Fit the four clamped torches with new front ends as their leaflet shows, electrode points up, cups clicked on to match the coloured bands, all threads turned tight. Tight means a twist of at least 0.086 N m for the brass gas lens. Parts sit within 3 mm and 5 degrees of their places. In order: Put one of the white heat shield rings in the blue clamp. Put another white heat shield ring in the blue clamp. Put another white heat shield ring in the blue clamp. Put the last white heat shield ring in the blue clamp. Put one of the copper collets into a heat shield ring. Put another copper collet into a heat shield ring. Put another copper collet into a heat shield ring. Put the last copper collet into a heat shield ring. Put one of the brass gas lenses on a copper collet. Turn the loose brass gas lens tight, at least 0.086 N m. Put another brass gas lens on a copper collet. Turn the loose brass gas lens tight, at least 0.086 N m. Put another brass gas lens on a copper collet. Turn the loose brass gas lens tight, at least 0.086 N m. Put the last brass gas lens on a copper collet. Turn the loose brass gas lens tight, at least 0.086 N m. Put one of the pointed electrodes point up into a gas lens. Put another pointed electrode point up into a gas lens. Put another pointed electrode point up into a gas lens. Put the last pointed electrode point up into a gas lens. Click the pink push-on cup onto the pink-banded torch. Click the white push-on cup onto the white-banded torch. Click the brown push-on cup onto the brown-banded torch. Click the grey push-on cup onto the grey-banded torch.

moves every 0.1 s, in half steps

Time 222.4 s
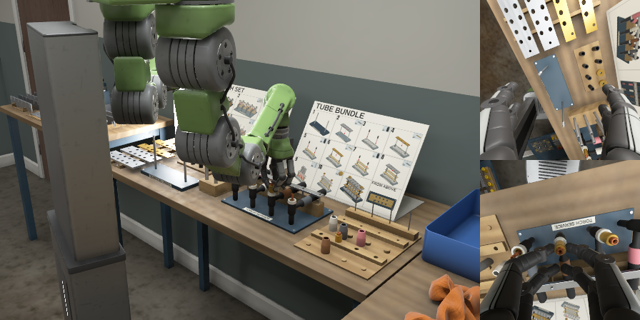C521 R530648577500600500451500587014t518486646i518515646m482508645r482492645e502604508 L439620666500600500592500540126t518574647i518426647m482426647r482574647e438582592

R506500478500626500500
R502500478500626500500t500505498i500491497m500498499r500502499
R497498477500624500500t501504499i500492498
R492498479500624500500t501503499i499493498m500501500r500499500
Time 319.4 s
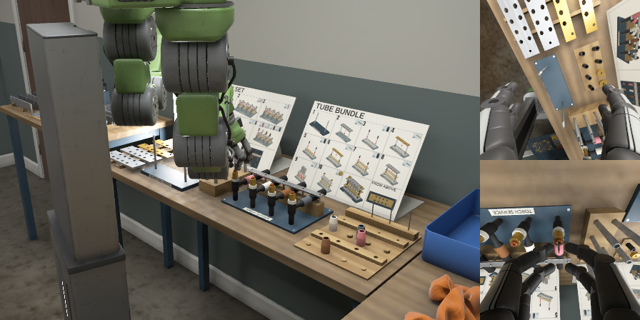C521 R502639605523593528429497570016t518484647i518516647m482515647r482484647e486603513 L439620666500600500592500540126t518574647i518426647m482426647r482574647e438583593

R514432492
R533430484
R569454469
R603482459498500499500
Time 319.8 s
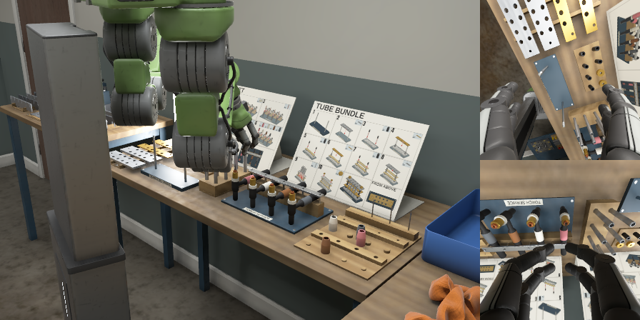C521 R509627602523593528429497570016t518484647i518516647m482516647r482484647e489600514 L439620666500600500592500540126t518574647i518426647m482426647r482574647e438583593

R622500451
R626504449498500499500
R626508449
R625506451498500499500
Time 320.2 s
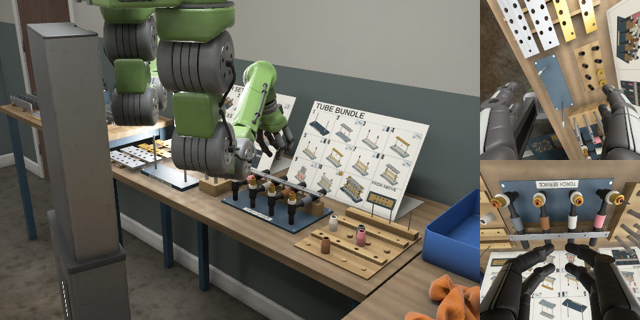C521 R535627592523593527428497570016t518484647i518516647m482516647r482484647e498601508 L439619666500600500592500540126t518574647i518426647m482426647r482574647e438583593

R625508451
R625506451498502499500
R626506449
R625504451498500499500
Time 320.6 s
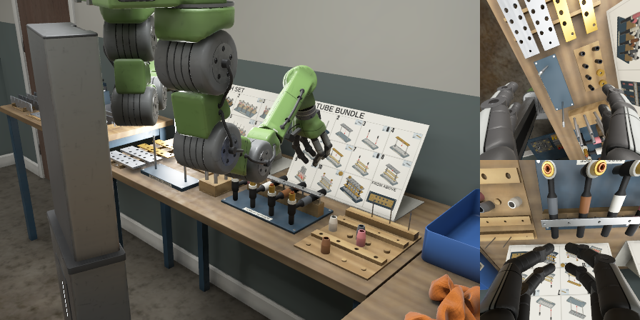C521 R560629583523594526429498570016t518484647i518516647m482516647r482484647e509601506 L439620666500600500592500540126t518574647i518426647m482426647r482574647e438583593

R626506449
R625506451499500497500
R620512450
R611520454499502497500
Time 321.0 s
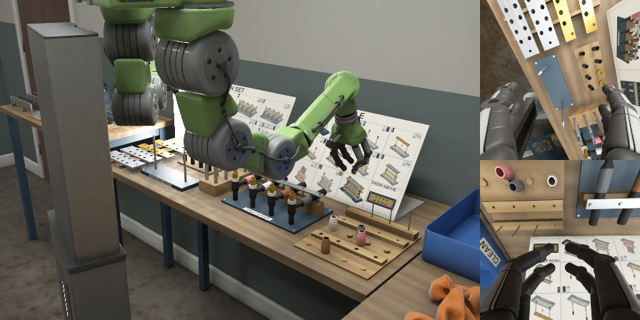C521 R586631573523594525428499570016t518484647i518516647m482516647r482484647e521598504 L439619666500600500592500540126t518574647i518426647m482426647r482574647e438583593

R589540464
R562558474
R530562485
R509552493
